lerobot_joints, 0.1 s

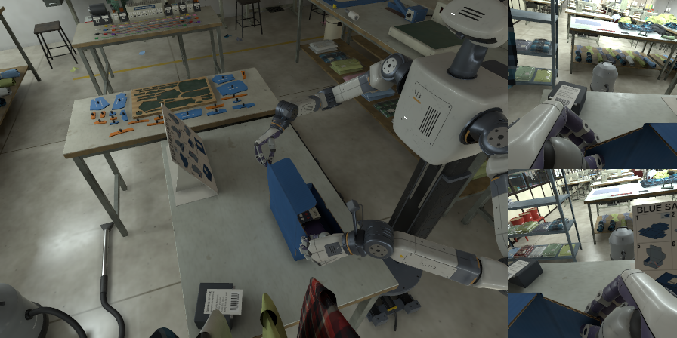R joints 27 42 -26 105 53 -53 56, 605 -175 1000, 13 69 -71, 98 -17 0, 0, tips 15 38 125, 21 52 126, 4 52 125, -13 51 123, -28 50 110. L joints 41 55 -49 105 57 -39 69, 602 182 999, 12 -69 -71, -98 -18 0, 0, tips 15 -39 125, 22 -52 126, 4 -53 126, -13 -51 122, -28 -49 109. Torso joints 761. Base. Camera 874 604 1799, -19 -68 -71, -95 30 -4
{"right_j1.pos": 27.1, "right_j2.pos": 42.2, "right_j3.pos": -26.0, "right_j4.pos": 104.9, "right_j5.pos": 53.1, "right_j6.pos": -52.6, "right_j7.pos": 56.1, "right_grip.pos": 0, "right_thumb_x.pos": 15.2, "right_thumb_y.pos": 38.4, "right_thumb_z.pos": 124.6, "right_index_x.pos": 20.7, "right_index_y.pos": 51.7, "right_index_z.pos": 125.6, "right_middle_x.pos": 3.9, "right_middle_y.pos": 52.0, "right_middle_z.pos": 125.4, "right_ring_x.pos": -12.9, "right_ring_y.pos": 50.6, "right_ring_z.pos": 123.0, "right_little_x.pos": -27.6, "right_little_y.pos": 49.6, "right_little_z.pos": 109.6, "left_j1.pos": 40.8, "left_j2.pos": 55.4, "left_j3.pos": -49.4, "left_j4.pos": 104.9, "left_j5.pos": 56.5, "left_j6.pos": -38.8, "left_j7.pos": 68.7, "left_grip.pos": 0, "left_thumb_x.pos": 15.1, "left_thumb_y.pos": -39.1, "left_thumb_z.pos": 124.6, "left_index_x.pos": 21.8, "left_index_y.pos": -52.1, "left_index_z.pos": 125.7, "left_middle_x.pos": 3.8, "left_middle_y.pos": -52.8, "left_middle_z.pos": 125.5, "left_ring_x.pos": -12.9, "left_ring_y.pos": -51.1, "left_ring_z.pos": 122.2, "left_little_x.pos": -27.8, "left_little_y.pos": -49.1, "left_little_z.pos": 109.0, "t1.pos": 760.7, "forward.pos": 0.0, "left.pos": 0.0, "turn_left.pos": 0.0}

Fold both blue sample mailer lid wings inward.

{"right_j1.pos": 23.1, "right_j2.pos": 39.2, "right_j3.pos": -24.2, "right_j4.pos": 111.1, "right_j5.pos": 36.4, "right_j6.pos": -57.1, "right_j7.pos": 71.7, "right_grip.pos": 0, "right_thumb_x.pos": 16.5, "right_thumb_y.pos": 53.6, "right_thumb_z.pos": 119.3, "right_index_x.pos": 20.7, "right_index_y.pos": 44.9, "right_index_z.pos": 122.6, "right_middle_x.pos": 4.1, "right_middle_y.pos": 49.2, "right_middle_z.pos": 124.1, "right_ring_x.pos": -12.3, "right_ring_y.pos": 45.8, "right_ring_z.pos": 120.6, "right_little_x.pos": -27.7, "right_little_y.pos": 49.5, "right_little_z.pos": 109.6, "left_j1.pos": 36.5, "left_j2.pos": 53.7, "left_j3.pos": -46.4, "left_j4.pos": 111.3, "left_j5.pos": 37.0, "left_j6.pos": -46.3, "left_j7.pos": 89.6, "left_grip.pos": 0, "left_thumb_x.pos": 17.0, "left_thumb_y.pos": -54.3, "left_thumb_z.pos": 118.3, "left_index_x.pos": 20.7, "left_index_y.pos": -44.0, "left_index_z.pos": 122.6, "left_middle_x.pos": 4.1, "left_middle_y.pos": -49.8, "left_middle_z.pos": 123.2, "left_ring_x.pos": -12.7, "left_ring_y.pos": -47.0, "left_ring_z.pos": 120.6, "left_little_x.pos": -27.9, "left_little_y.pos": -49.7, "left_little_z.pos": 109.0, "t1.pos": 761.0, "forward.pos": 0.0, "left.pos": 0.0, "turn_left.pos": 0.0}
